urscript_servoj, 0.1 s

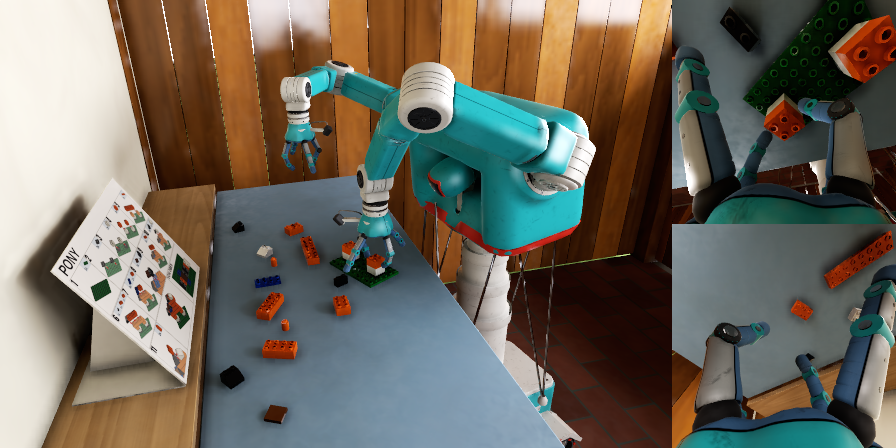R joints 89 89 -68 119 107 -92 51, 397 -344 200, 0 0 -100, 100 -1 0, 45, tips 0 -29 123, 96 0 109, 0 29 123, -96 0 109. L joints 128 20 -117 111 -67 41 23, 339 8 50, 1 -1 -100, 28 -96 1, 45, tips 0 29 123, 92 0 112, 0 -29 123, -92 0 112. Torso joints 302. Base. Camera 796 959 651, -32 -84 -43, -92 38 -5
servoj([1.5558, 1.5548, -1.1884, 2.0821, 1.8690, -1.6023, 0.8974]) # right
rq_move(164) # right
set_thumb([0.000, -0.029, 0.123]) # right
set_index([0.096, 0.000, 0.109]) # right
set_middle([0.000, 0.029, 0.123]) # right
set_ring([-0.096, 0.000, 0.109]) # right
servoj([2.2290, 0.3542, -2.0395, 1.9430, -1.1733, 0.7094, 0.3996]) # left
rq_move(164) # left
set_thumb([0.000, 0.029, 0.123]) # left
set_index([0.092, 0.000, 0.112]) # left
set_middle([0.000, -0.029, 0.123]) # left
set_ring([-0.092, 0.000, 0.112]) # left
set_torso([0.302])
set_base([0.000, 0.000, 0.0000])

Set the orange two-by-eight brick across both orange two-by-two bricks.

servoj([1.5518, 1.5269, -1.1930, 2.0903, 1.8482, -1.5884, 0.9378]) # right
set_ring([-0.096, 0.000, 0.108]) # right
servoj([2.2431, 0.3882, -2.0268, 1.9613, -1.1575, 0.7287, 0.3823]) # left
rq_move(162) # left
set_thumb([0.000, 0.030, 0.124]) # left
set_index([0.095, 0.000, 0.109]) # left
set_ring([-0.096, 0.000, 0.109]) # left
set_base([0.000, 0.000, 0.0004])
